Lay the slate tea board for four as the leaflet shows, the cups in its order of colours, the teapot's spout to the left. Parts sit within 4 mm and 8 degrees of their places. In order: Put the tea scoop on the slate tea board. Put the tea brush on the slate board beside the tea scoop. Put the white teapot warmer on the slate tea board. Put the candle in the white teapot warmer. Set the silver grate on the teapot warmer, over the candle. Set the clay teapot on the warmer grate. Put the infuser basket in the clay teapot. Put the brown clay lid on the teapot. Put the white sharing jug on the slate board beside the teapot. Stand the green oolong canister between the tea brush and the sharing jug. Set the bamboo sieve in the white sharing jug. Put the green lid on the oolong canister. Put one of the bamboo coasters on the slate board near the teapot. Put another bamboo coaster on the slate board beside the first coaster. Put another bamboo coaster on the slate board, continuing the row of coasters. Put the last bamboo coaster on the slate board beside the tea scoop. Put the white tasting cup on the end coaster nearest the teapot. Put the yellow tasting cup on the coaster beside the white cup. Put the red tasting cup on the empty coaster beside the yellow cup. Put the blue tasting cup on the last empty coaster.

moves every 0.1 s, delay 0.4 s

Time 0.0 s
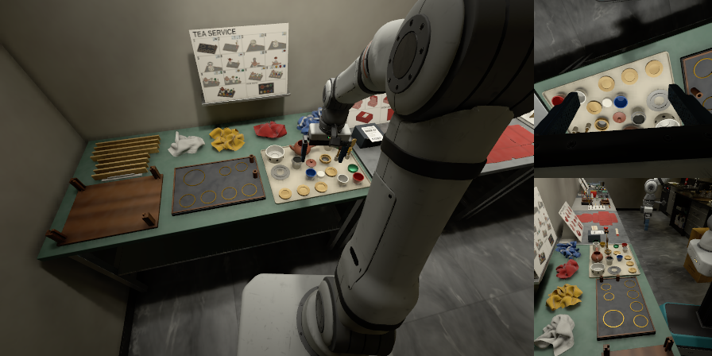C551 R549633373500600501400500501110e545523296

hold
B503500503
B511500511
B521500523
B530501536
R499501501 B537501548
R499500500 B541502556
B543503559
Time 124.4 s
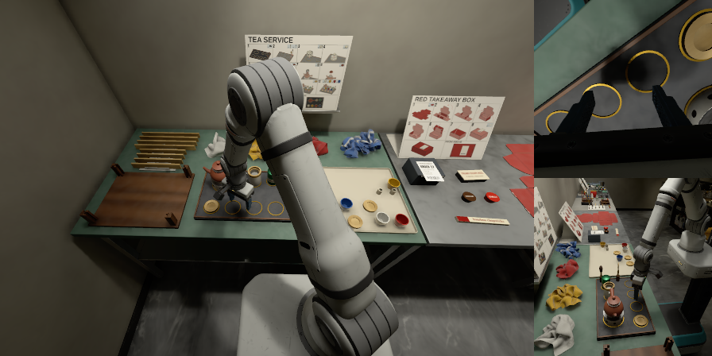C551 R480688365499600500414499551071e504550325

R552502493
R552502493
R551501493
R551501494
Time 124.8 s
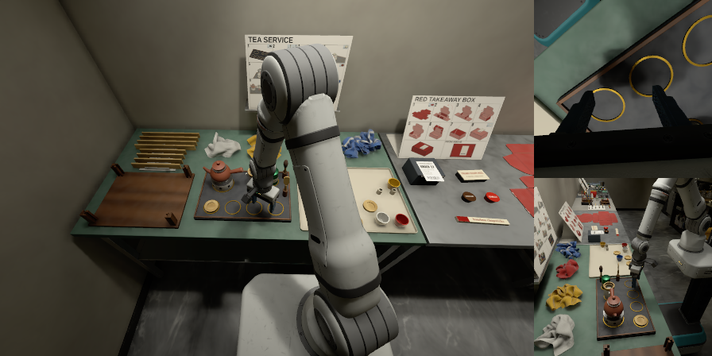C551 R503689363499600500414499551071e516546327

R552502494499500500500
R552502494
R552502494
R551503493
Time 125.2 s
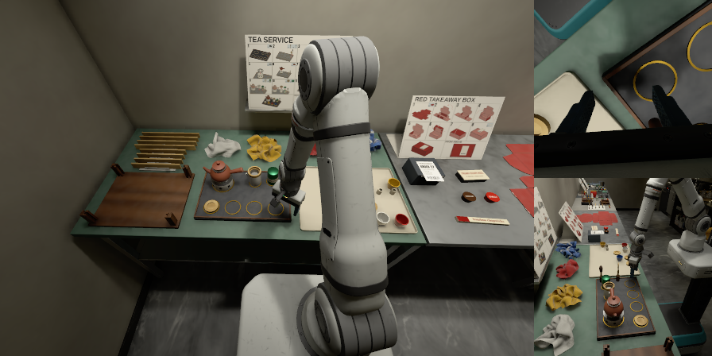C551 R526690360499600500414499551071e530544329

R551505493
R550507495
R546510496
R533513496
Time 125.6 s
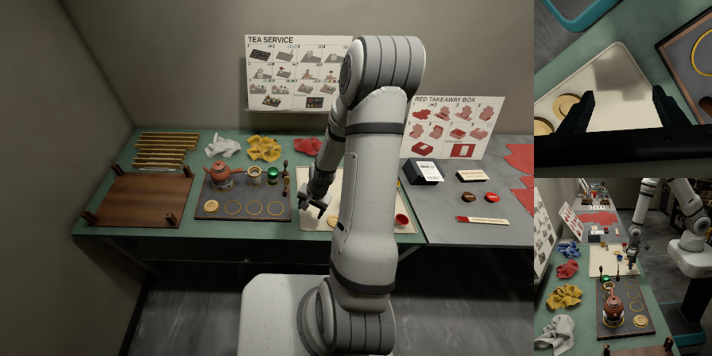C551 R549691358499600500414499551071e546543331

R520514497
R509510499
hold
hold
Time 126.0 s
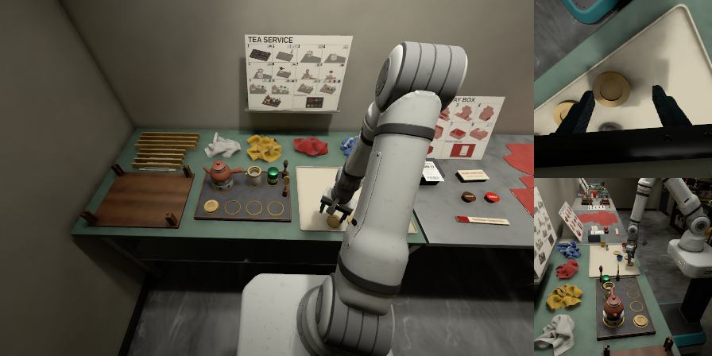C551 R568694356499600500414499551071e562546331

hold
hold
R500508501
R499516502501501499500
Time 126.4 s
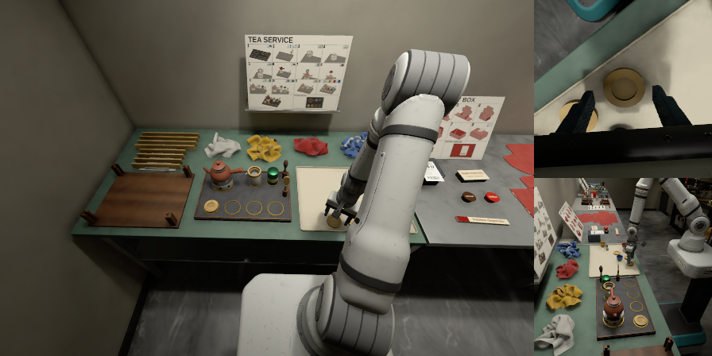C551 R573698355499600499414500551071e566549333

R499515501
R500508500
hold
hold
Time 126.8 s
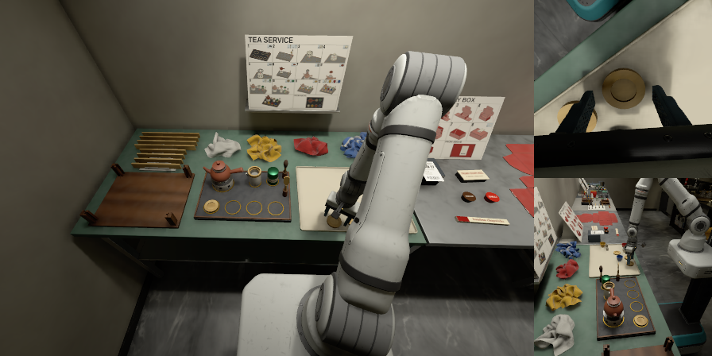C551 R573700356500600500414500551071e567550334

R500500500500500500477
hold
R500500500
hold
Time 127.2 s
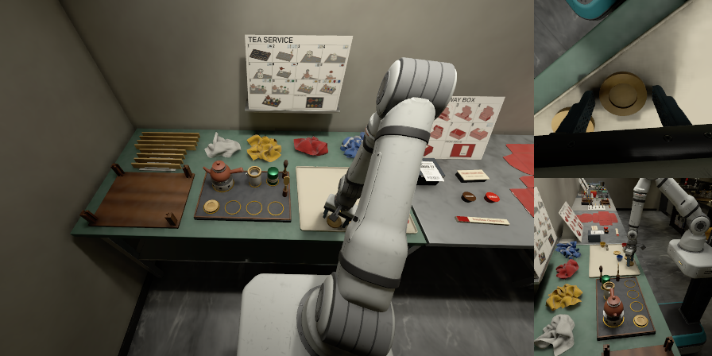C551 R573703356500600500414500552071e567554337

hold
hold
hold
hold
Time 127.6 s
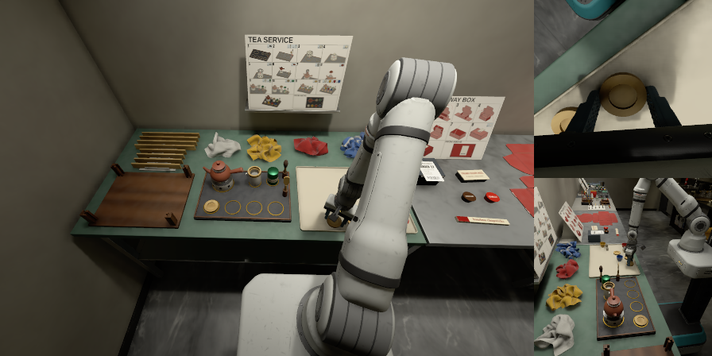C551 R573703356500600500414500552056e567554337

R497491500
R491482501
R477480503
R463484505
R454489507
R450493507
R448495507
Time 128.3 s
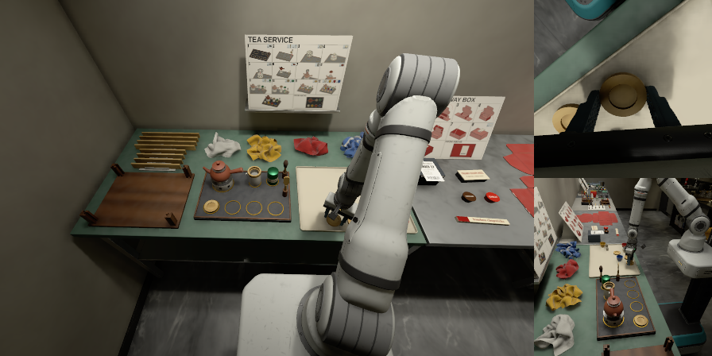C551 R571700356500600500414500552056e565551335

R448496507
R448497507
R448498507
R448498508
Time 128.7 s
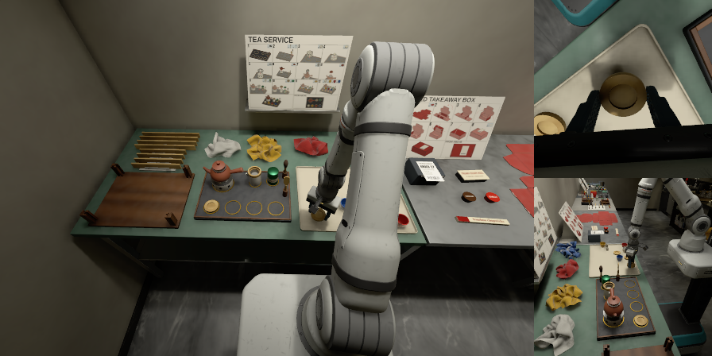C551 R553694358501600500414501552056e550546333

R448497508
R448497507
R448498507
R448498508
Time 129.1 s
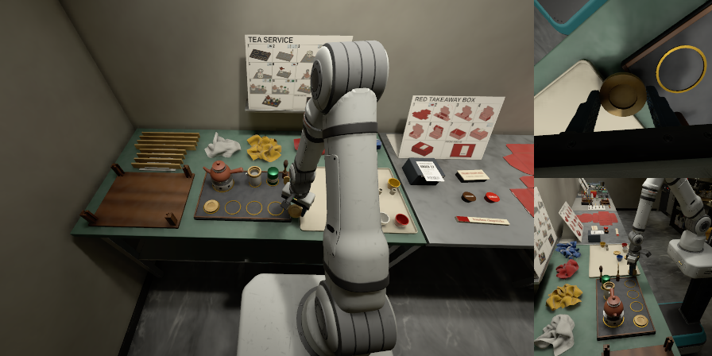C551 R533693361501600500414501552056e533546333

R448497508
R449498507
R449500507
R450503507
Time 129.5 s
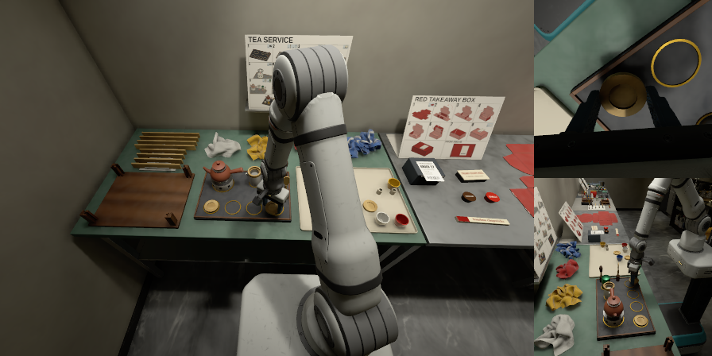C551 R507692364501600500414500552056e519547330

R453506507
R466510505
R480513503
R492509501
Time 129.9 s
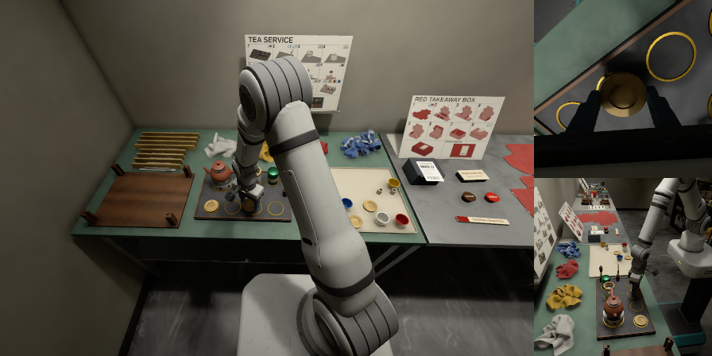C551 R484691367500600500414500552056e506551328

hold
hold
hold
R500505500499499500500
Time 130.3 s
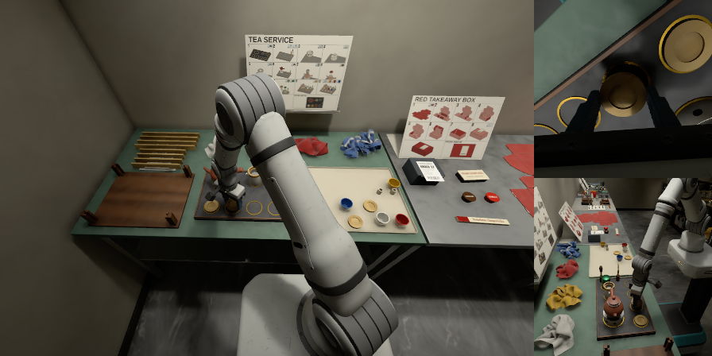C551 R469695369500600500414500552056e497558329

R500509499
R500509499
R500505500
R501503500
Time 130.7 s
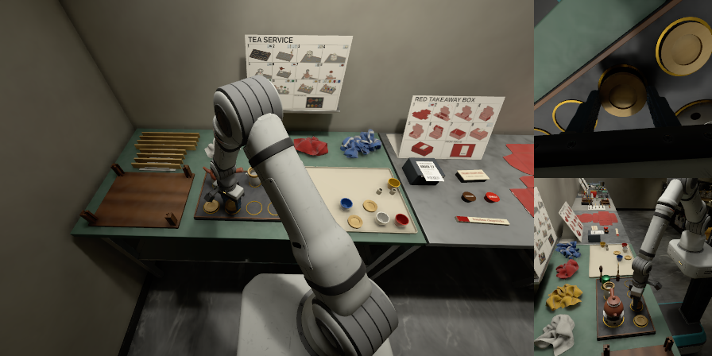C551 R468696369500600500414500552056e497558329

R501502500500500500512
hold
hold
hold
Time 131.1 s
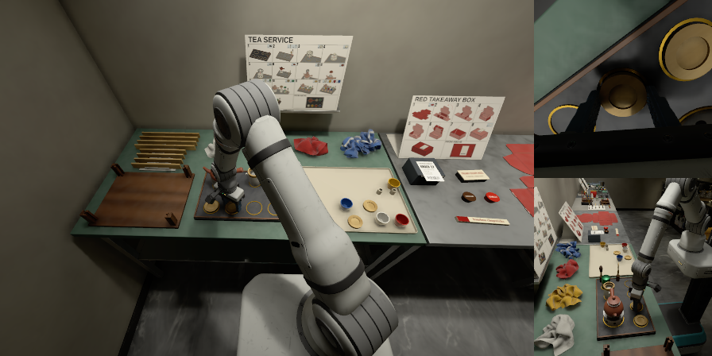C551 R468699369500600499414500551056e496561331

hold
hold
R503487500500499500500
R510475499500498500503
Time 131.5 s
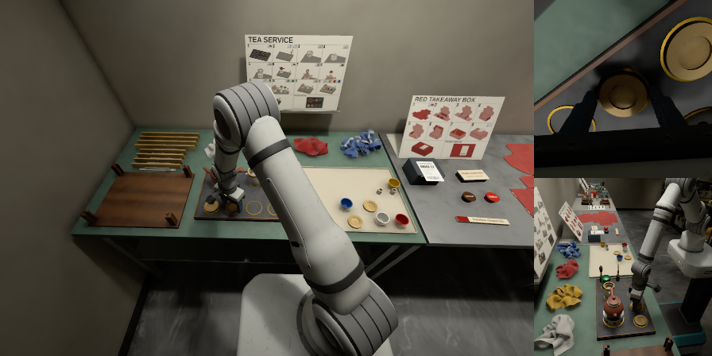C551 R468700369500600499414500551068e496561331

R526473496500498500500
R541479494500497500500
R551487494500497500500
R555493493500497500500
R556498493500497500500
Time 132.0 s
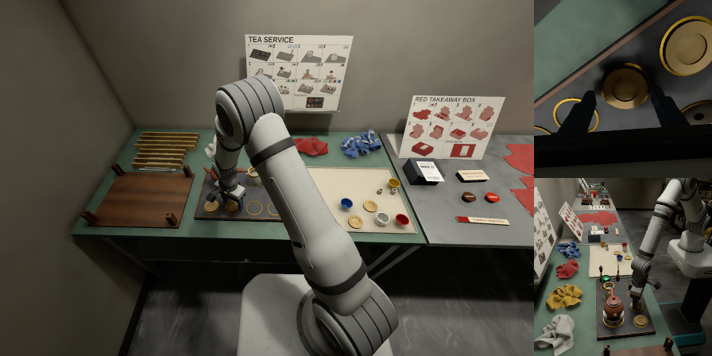C551 R470694369500600499413500550071e498557329

R556500493500497499500
R555501493500497499500
R555501493
R556501493500498500500
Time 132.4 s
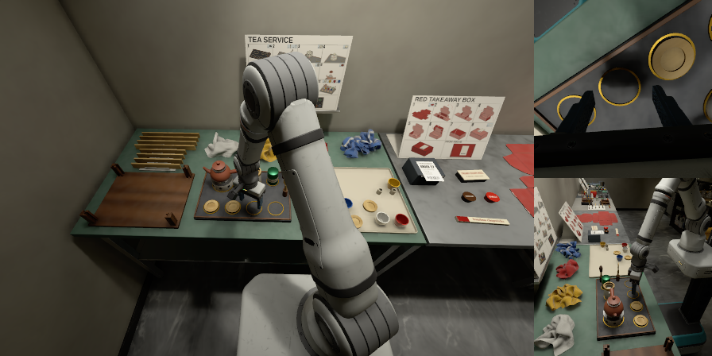C551 R491688366499600500411500546071e511548327

R556502493500497500500
R555502493500497499500
R555502494500497499500
R555502493500497499500
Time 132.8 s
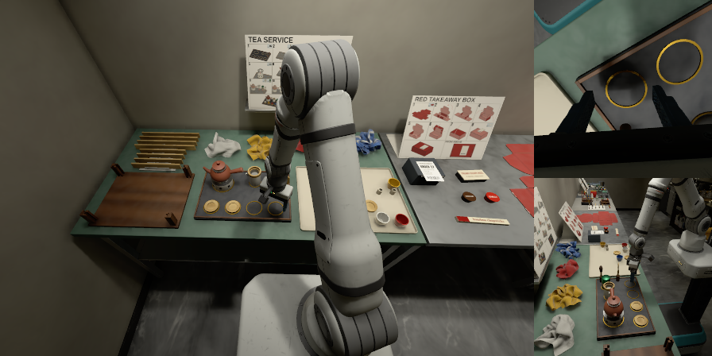C551 R512688364500600500409500542071e525544329

R556501493500497499500
R556501494500497500500
R556502494500497500500
R556503494500497499500
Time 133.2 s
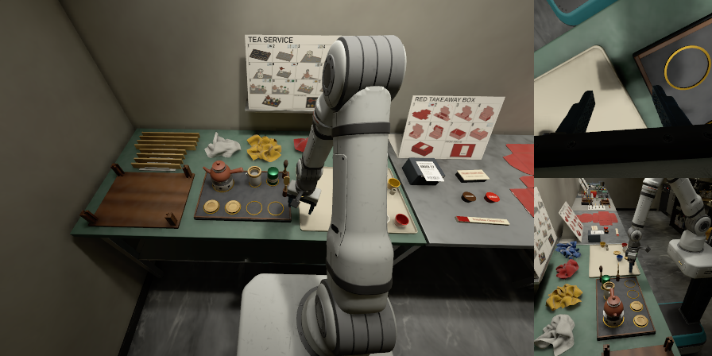C551 R540689361499600500408500538071e541543330

R555504494500497499500
R554507494500497499500
R551511494500497499500
R538514496500497499500
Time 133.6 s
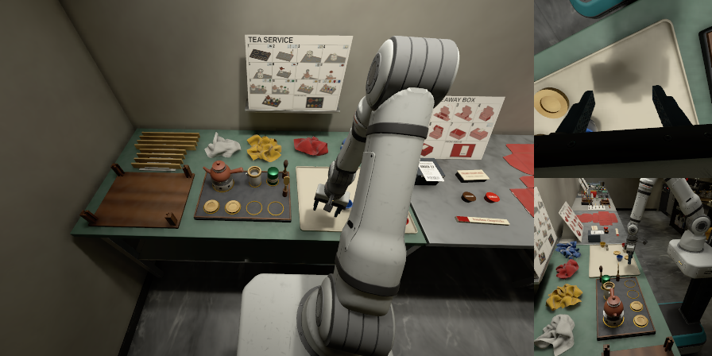C551 R565690358499600500406499534071e559544329

R523515498
R510510500500499500500
hold
R501500500
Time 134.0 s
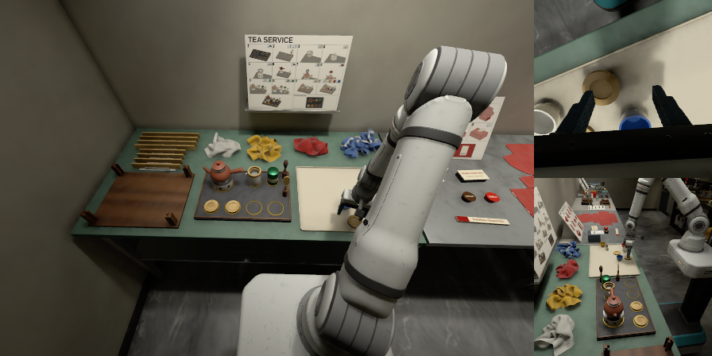C551 R588693355500600500404500529071e575547328

R500500500500500499500
hold
hold
R500508500
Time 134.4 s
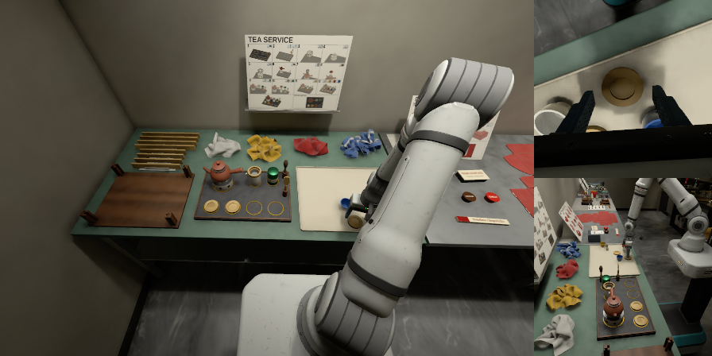C551 R594697355499600500404499527071e580551329

R500516500
R500515500
R500508500
R500503500
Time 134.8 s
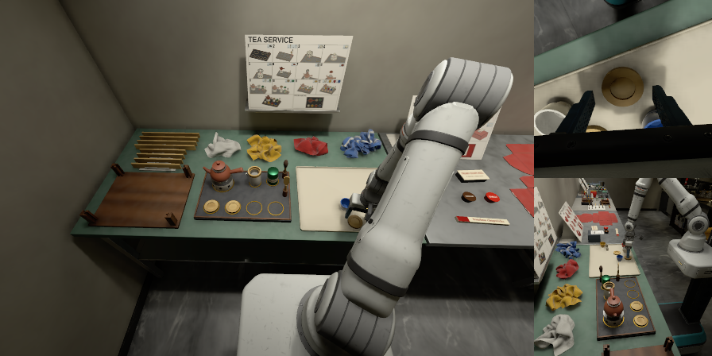C551 R594697355500600500404500527071e580551329

hold
hold
R500499500500500500477
hold
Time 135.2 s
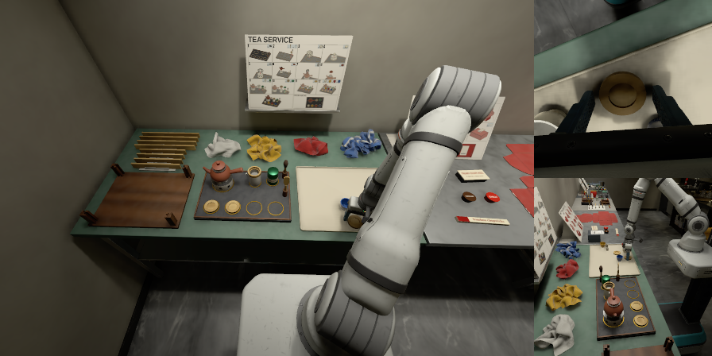C551 R594703355500600500404500527071e581555332

hold
hold
hold
hold
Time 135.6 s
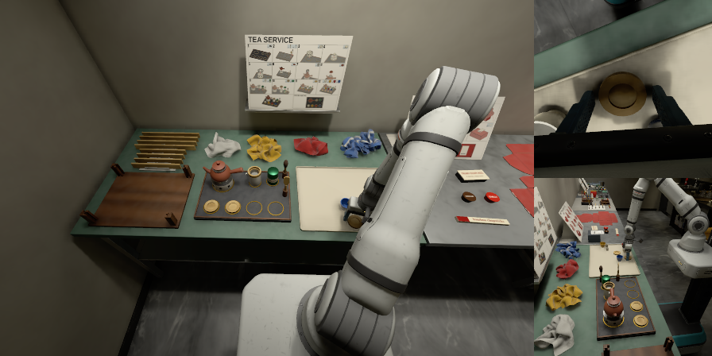C551 R594703355500600500404500527071e582556333

hold
R500500499500500500490
hold
hold
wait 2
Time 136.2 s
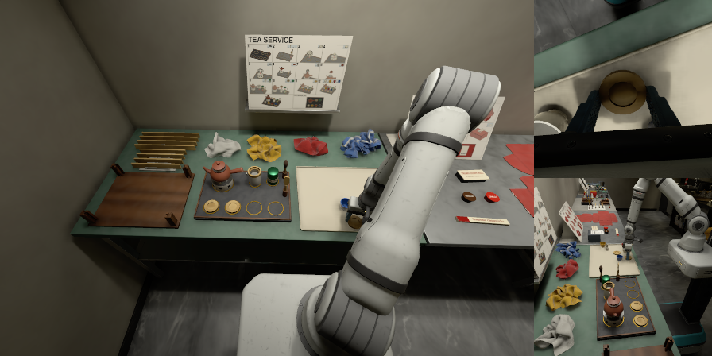C551 R594703355500600500404500527056e582555332

hold
R499488500
R496474501
R486465502
R474463504
R461472506
R452484507
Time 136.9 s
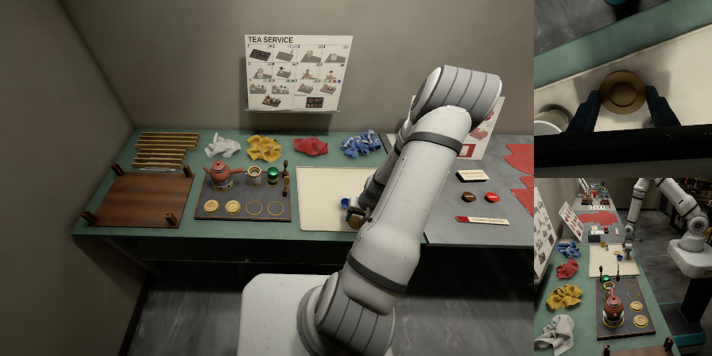C551 R594703355500600500404500527056e581554331

R448493507
R447499508
R446502507
R446503508
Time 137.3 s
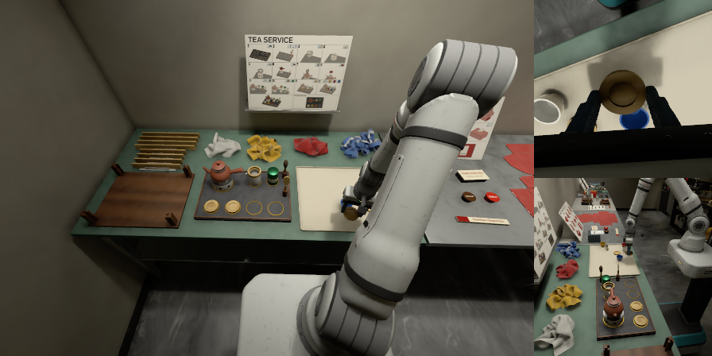C551 R583687357501600500404501527056e569542325

R446503508
R446503508
R446503508
R446503508
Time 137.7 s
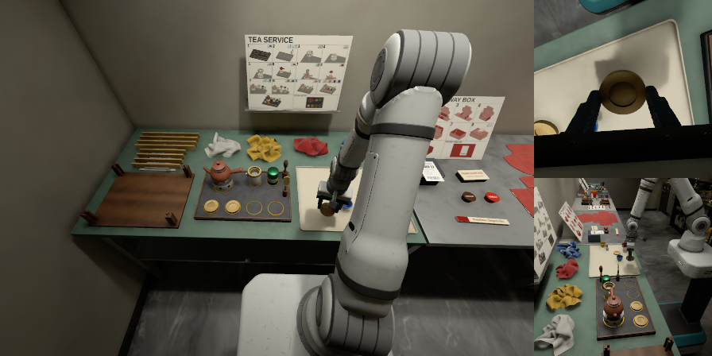C551 R563685359501600500404501527056e554540327

R447504508
R446504508
R446504508
R446506508
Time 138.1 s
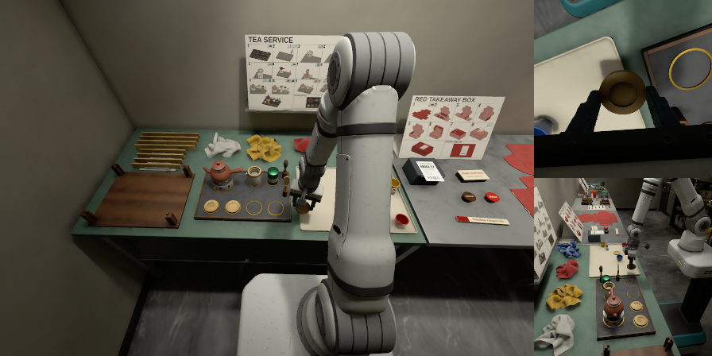C551 R537687363501600500404501527056e539542329

R448509508
R452512508
R465514506
R479515503500501501500
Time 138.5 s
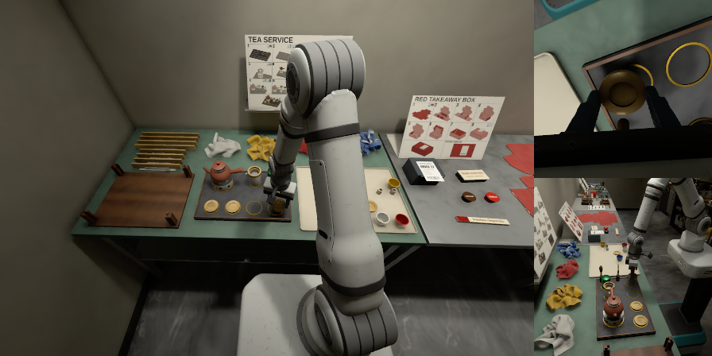C551 R513688366500600500404500527056e524545329

R491510501
hold
hold
R501500500
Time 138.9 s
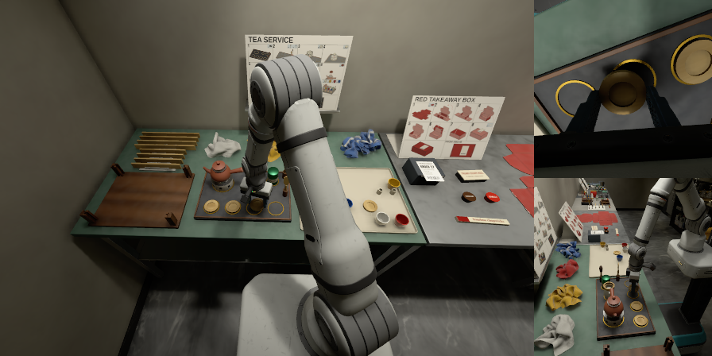C551 R494692368500600500404500527056e511551331

hold
hold
R501504500500499499500
R501509501
